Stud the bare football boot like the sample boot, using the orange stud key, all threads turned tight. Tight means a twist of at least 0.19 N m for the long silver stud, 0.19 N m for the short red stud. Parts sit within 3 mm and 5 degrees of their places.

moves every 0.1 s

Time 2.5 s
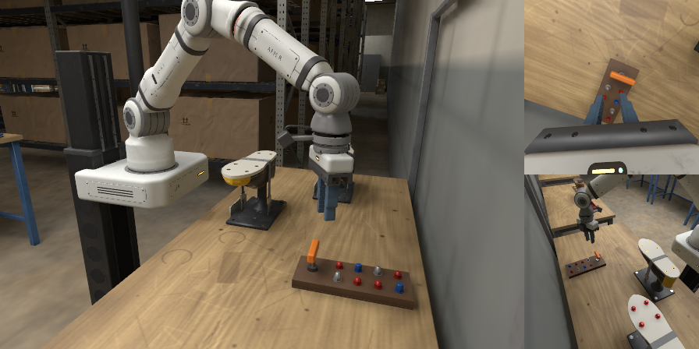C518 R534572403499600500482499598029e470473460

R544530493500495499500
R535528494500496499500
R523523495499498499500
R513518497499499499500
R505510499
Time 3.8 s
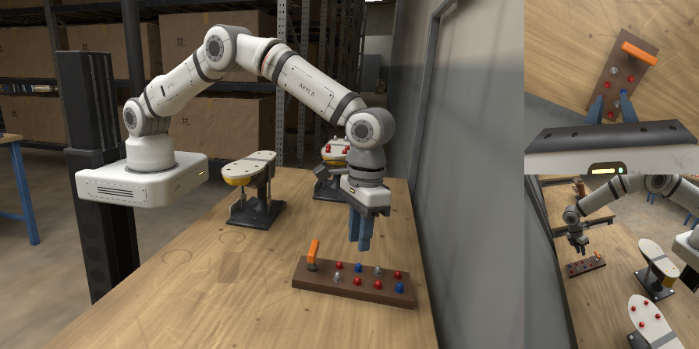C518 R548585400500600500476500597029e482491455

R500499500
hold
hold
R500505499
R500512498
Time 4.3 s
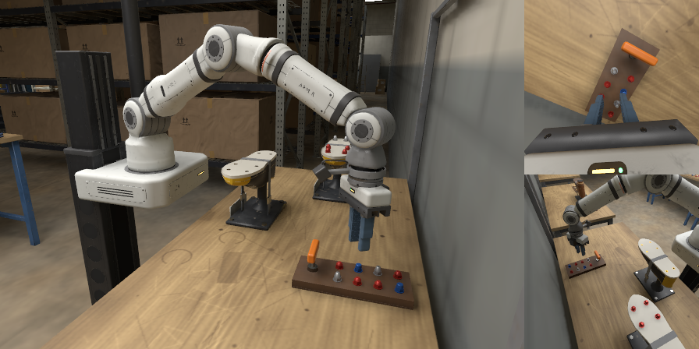C518 R548586400500600500476500597029e482492455

R501521495500501499500
R501528494
R500532495500501500500
R501532497
R501524499
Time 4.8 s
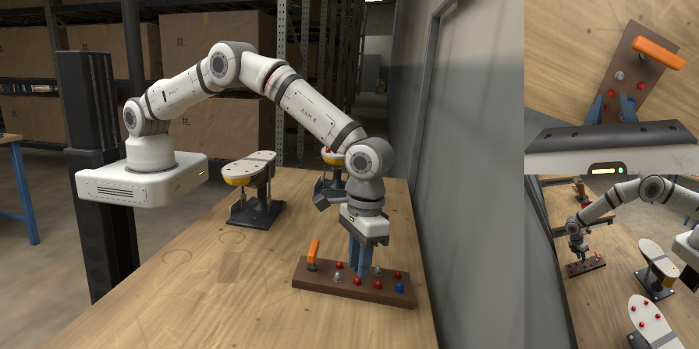C518 R549601398500600500478500598029e485501452

R500515499
R499507500
hold
hold
R500499500500501500472
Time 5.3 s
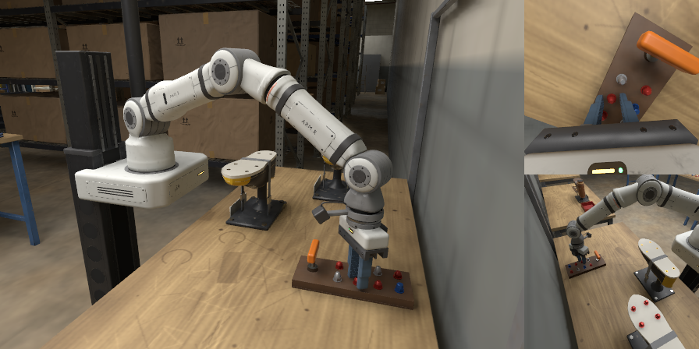C518 R549605398500600500478500598029e486503451

hold
R500500500500500500500
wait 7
R500501501
hold
hold
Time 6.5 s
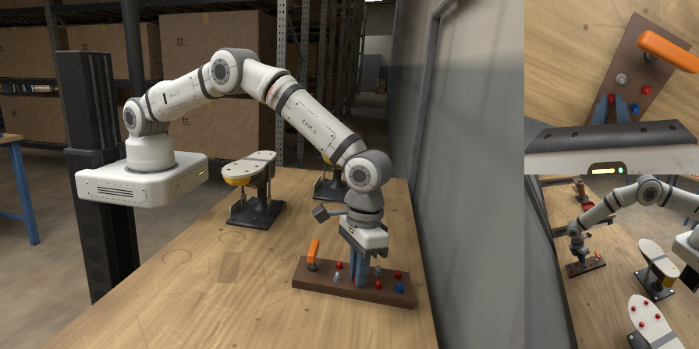C518 R549605398500600500478500598013e486504451

hold
R500496500
R500490500
R500483500
R499478502
R494474508500497500500
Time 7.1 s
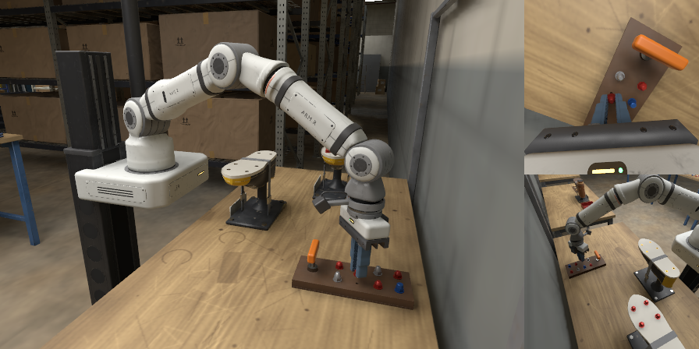C518 R549599398500600500478500598013e485500452

R487471515500494500500
R478468525500490500500
R473467533500485500500
R470467538500480500500
R468468538501476501500
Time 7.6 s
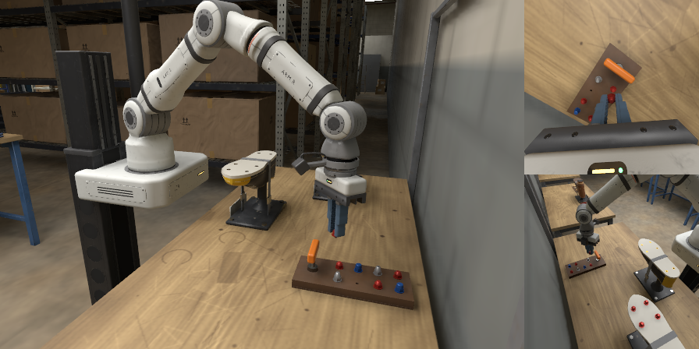C518 R537582412501600499457501590013e475475463

R468468538501473501500
R468469539500470501500
R468468539500468500500
R468468539501466500500
R468470539501465501500
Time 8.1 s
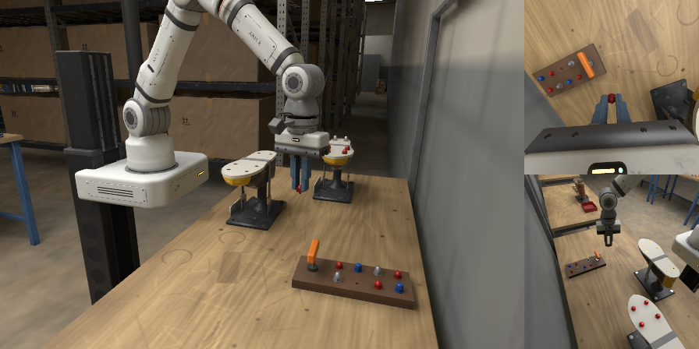C518 R520565433501600500415501553013e458454479

R467473540500464501500
R466477541500464501500
R465481542500465500500
R464486544501467500500
R463491545501469501500
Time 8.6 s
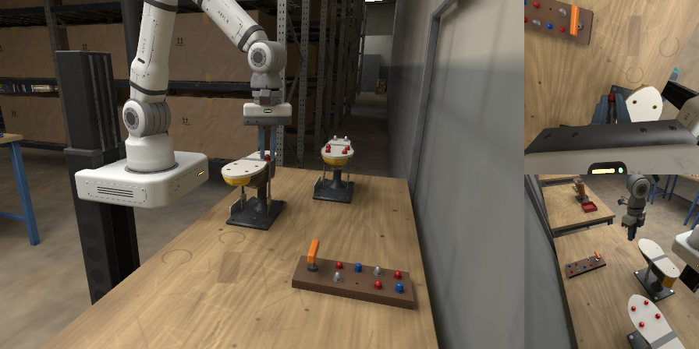C518 R502554455501600500400501492013e438441496

R463495545500471501500
R465497543500474501500
R469501538501478500500
R475505531501482500500
R484509520501488501500
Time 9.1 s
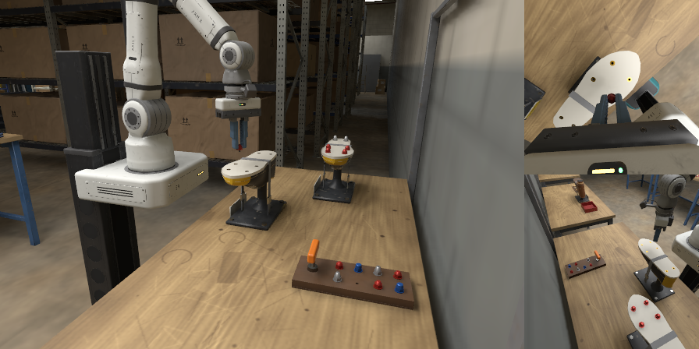C518 R484554476500600500414500449013e419437509

R492510510500492501500
R497507504
hold
hold
hold
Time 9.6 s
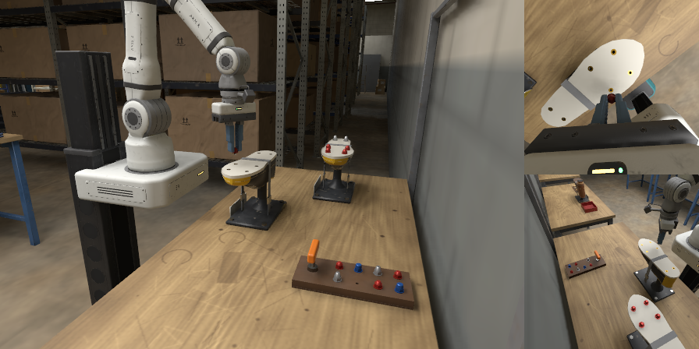C518 R482556479499600500418500443013e418437509

hold
hold
R501505500
R501511499500500499500
R500515499
R500514500
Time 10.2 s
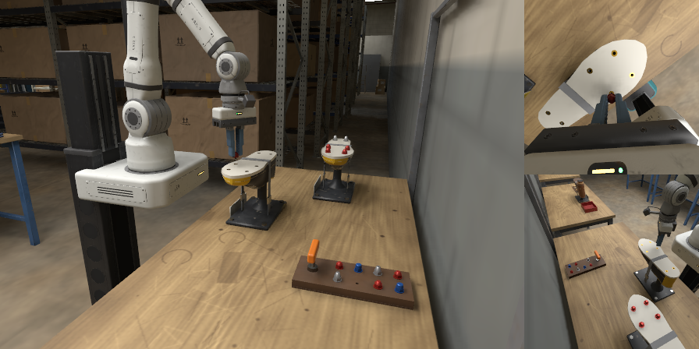C518 R482560479500600500418500443013e421437508

R500510500
R500506500
R500504500
R500503500500504500500
R500502500500524500500
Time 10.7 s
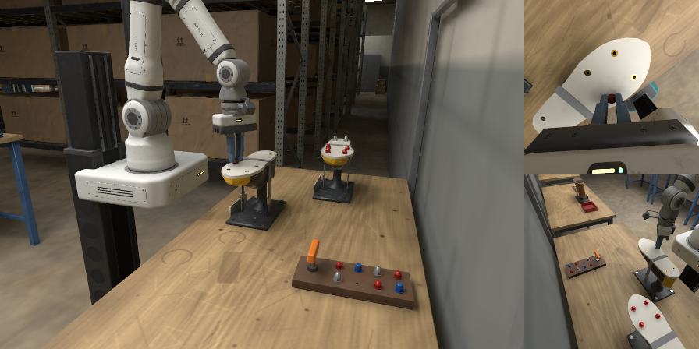C518 R482564479500600500417500445013e424438506

R500501500500546500500
R500501500501557500500
R500501500501559500500
R500501500500560500500
R500501500500560500500
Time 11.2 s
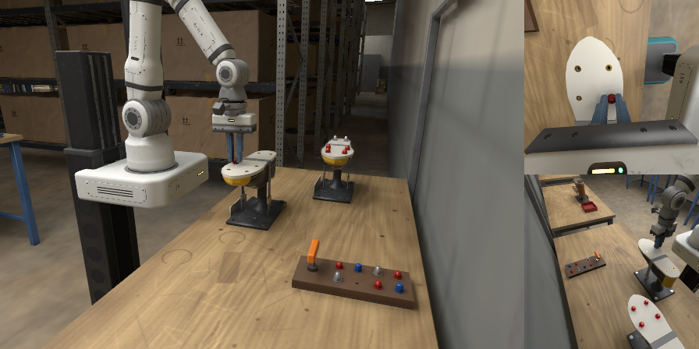C518 R482564479500600500407501538013e424438506

R500501500500559500500
R501501500500559500500
R501501500500560500500
R501501500500560500500
R501501500500560500500
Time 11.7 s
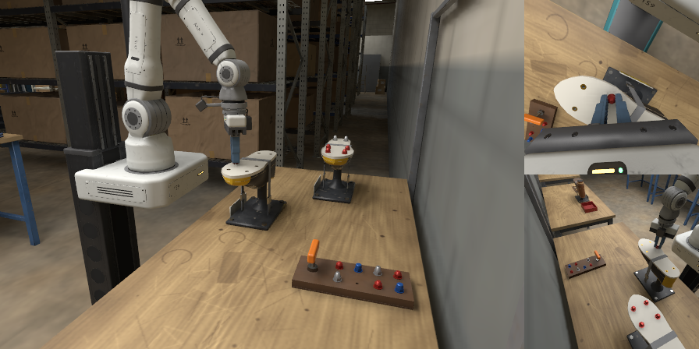C518 R482564479500600499491501600013e424438506

R501501499500560500500
R501501499500560500500
R501501499500559499500
R501501499500559499500
R500501499500560500500
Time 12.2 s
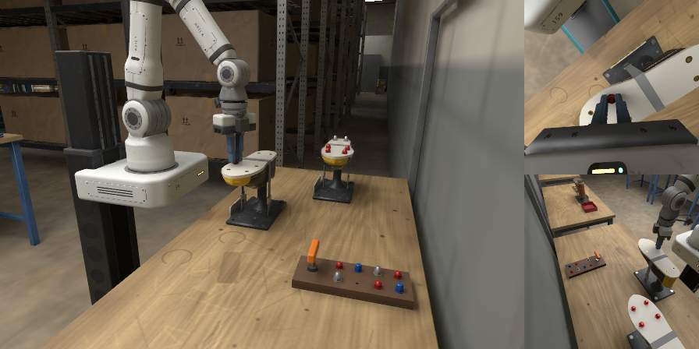C518 R482564479499600500584501555013e425438506

R500501499500560500500
R500501499500560500500
R500501499500560500500
R500501499500560500500
R500501499500559500500
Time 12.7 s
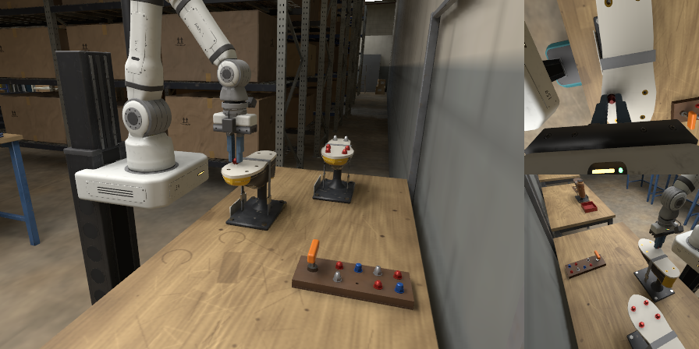C518 R482564479500600500587501450013e425438506

R499501499500559500500
R499501499500560500500
R499501499500556500500
R499501499500535500500
R499501500500514500500
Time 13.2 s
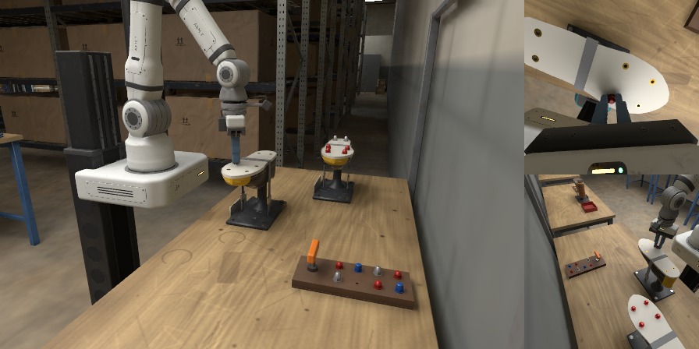C518 R482564479500600501511501401013e425438506

hold
hold
R500500500
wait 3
R500500500500500500510
R500500500500500500509
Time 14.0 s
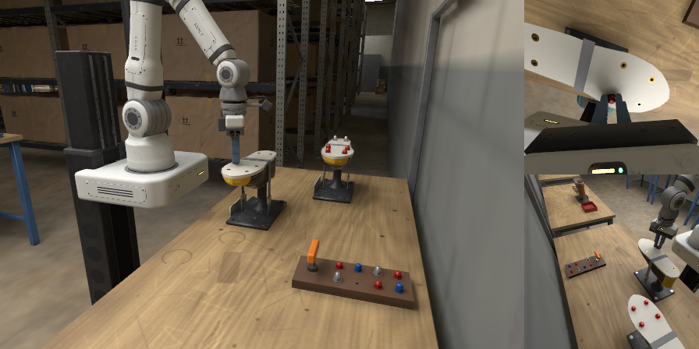C518 R482564479500600501508501400014e425438506

hold
hold
R500500500500498500500
R499500500500480500500
R499501500500458500500
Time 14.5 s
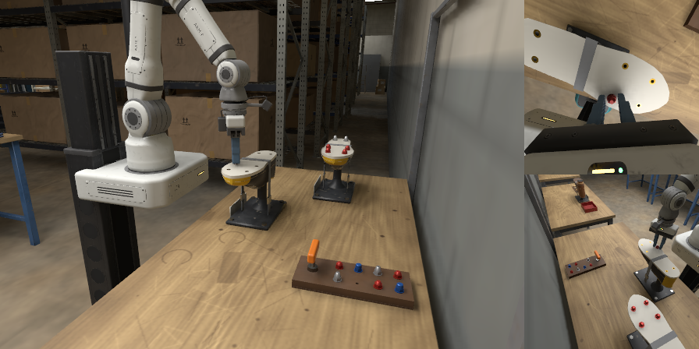C518 R482564479500600501520501402022e425438506

R499500500500445500500
R500500500500441500500
R500500499499441500500
R500500500499441500500
R500500500500441500500
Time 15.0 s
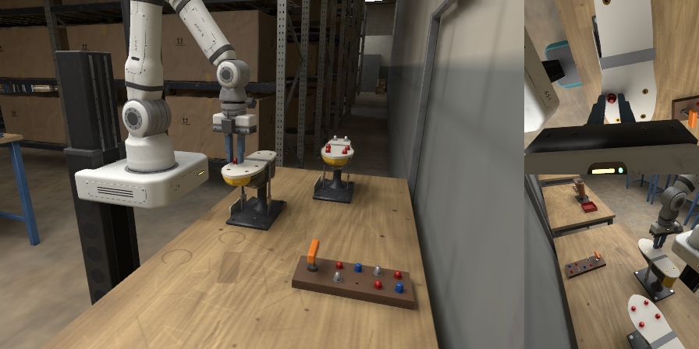C518 R482564479500600500595500469022e425438506

R500499500500441500500
R500499500500441500500
R500500500500441500500
R500500500500441500500
R500500500500441500500
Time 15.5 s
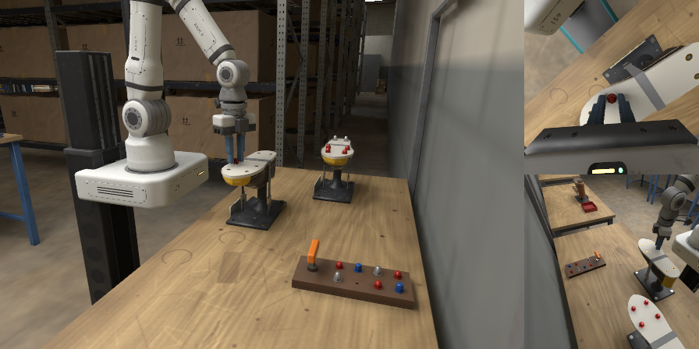C518 R482564479500600500571500570022e425438506

R500500500499441500500
R500500500499441500500
R500499500500441500500
R500499500500441500500
R500500500500441500500
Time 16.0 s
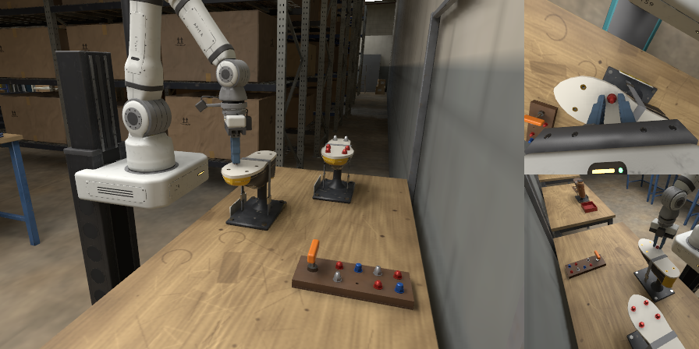C518 R482564479500600500471500596022e424438506

R500500500499441500500
R500500500499441500500
R500500500500441500500
R500500500500441500500
R500499500500441500500
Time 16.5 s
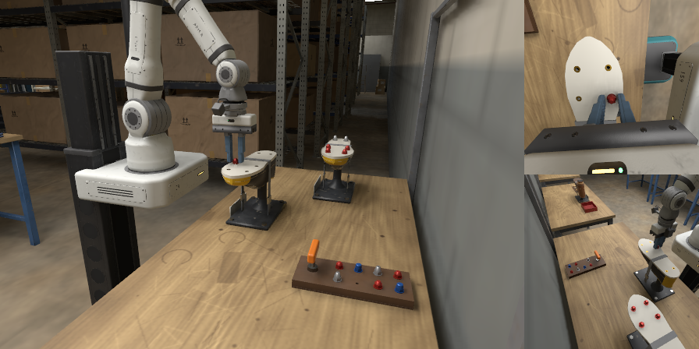C518 R482564479501600500402501518022e424438506

R500499500500441500500
R500500500500443500478
R500500500500461500500
R500500500500483500500
hold
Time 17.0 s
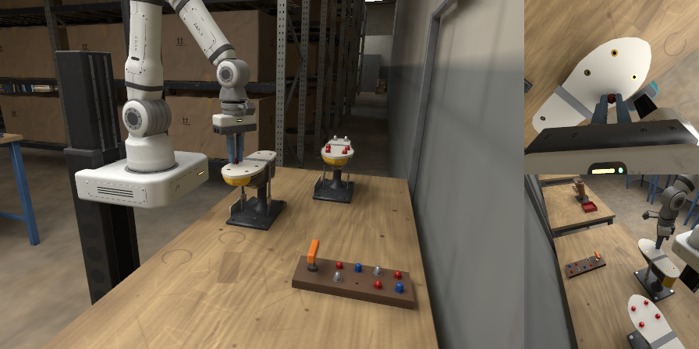C518 R482564479500600501418500443014e425438506

R500500500500502500500
R500500500500520500500
R500500500500543500500
R500500500500556500500
R500500500500558500500
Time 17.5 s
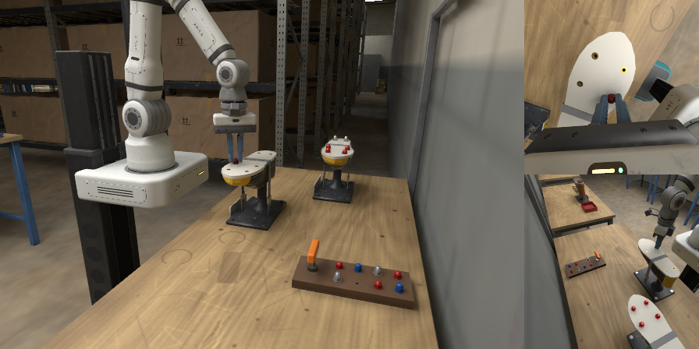C518 R482564479500600500400500492013e424438506

R500500500500559500500
R500500500500559500500
R500500500500559500500
R500500500500559500500
R500500500500559500500
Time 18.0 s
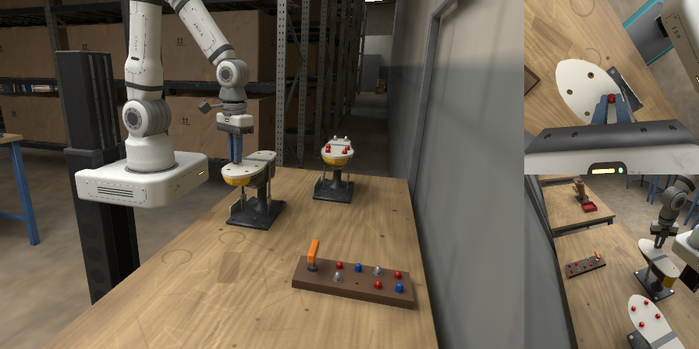C518 R482564479500600500446501584013e424438506

R500500499500559500500
R500500499500559500500
R500500499500559500500
R500500499500559500500
R500500499500559500500
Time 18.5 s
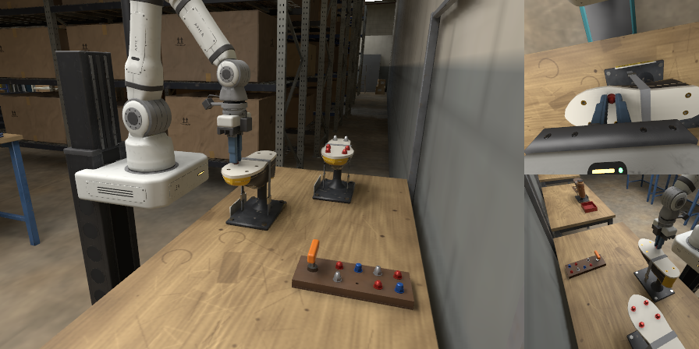C518 R482564479500600499540501592013e425438506

R500500499500559500500
R500500499500559500500
R500500499500559500500
R500500499500559500500
R500500499500559500500
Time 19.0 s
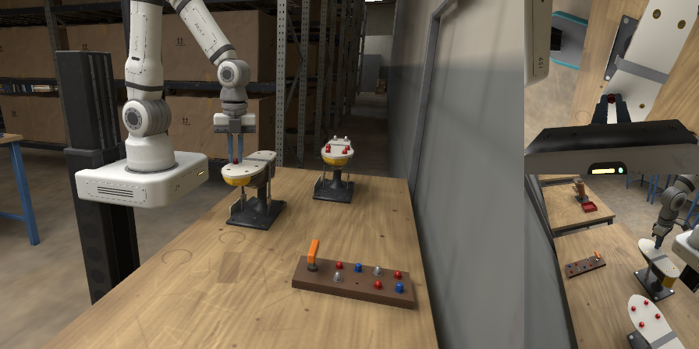C518 R482564479499600500600501496013e425438506

R500500499500559500500
R500500499500560500500
R500500499500560500500
R500500499500559500500
R500500500500557500500
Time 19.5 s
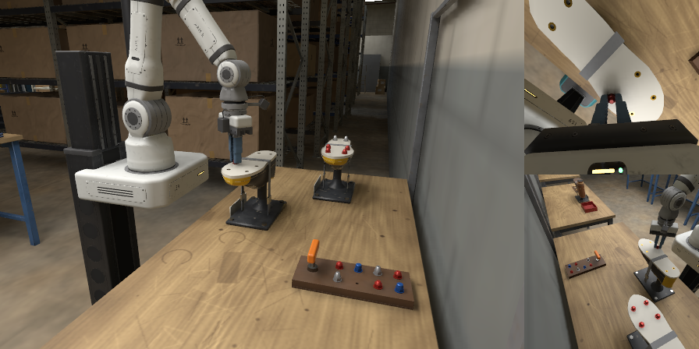C518 R482564479500600501542501409013e425438506

R500500500500539500500
R500500500500517500500
hold
hold
R500500500500499500510
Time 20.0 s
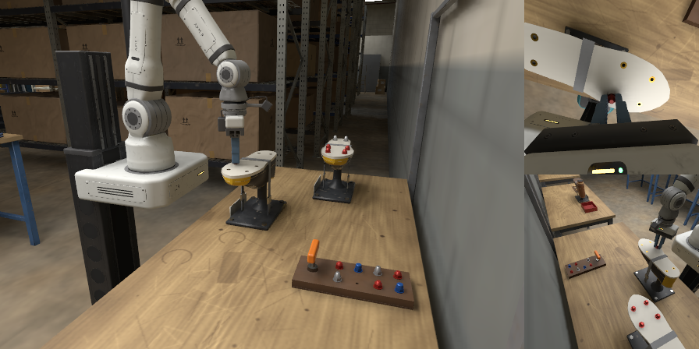C518 R482564479500600501508501400013e425438506

R500500500500499500509
hold
hold
R500500500500499500500
R500499500500481500500
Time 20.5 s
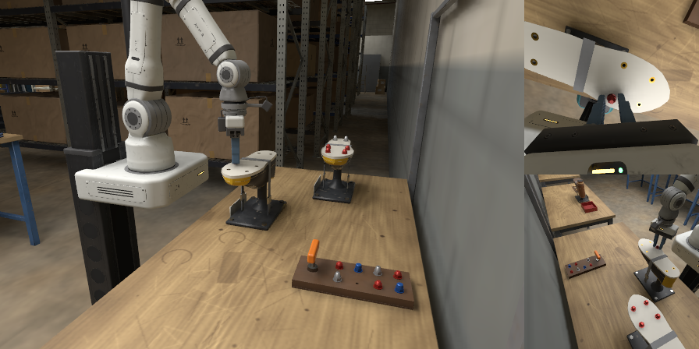C518 R482564479500600501509501400022e425438506

R500499500500457500500
R500500500500444500500
R500500500500442500500
R500500500500441500500
R500500500500441500500
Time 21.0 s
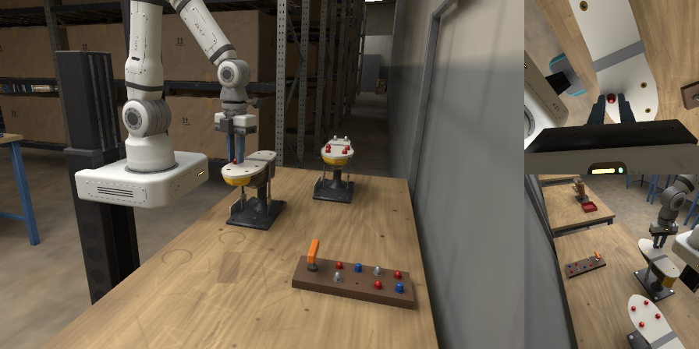C518 R482564479499600500586501449022e425438506

R500500500500441500500
R500500499500441500500
R499500500500441500500
R499500500500441500500
R500500500500441500500
